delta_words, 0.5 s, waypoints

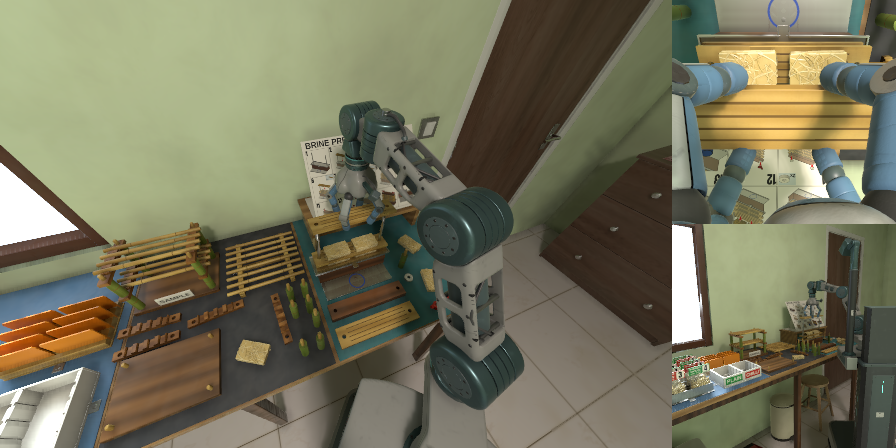R 50 438 480, 0 100 0, -91 0 41, 81, tips 0 -50 157, 50 0 157, 0 50 157, -50 0 158. Base. Head 25 45. Camera 706, 0 71 71, 100 0 0

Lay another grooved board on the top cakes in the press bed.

R down 73 away 4 tipaway 0 close 15t500515497i476500494m500477494r523500494
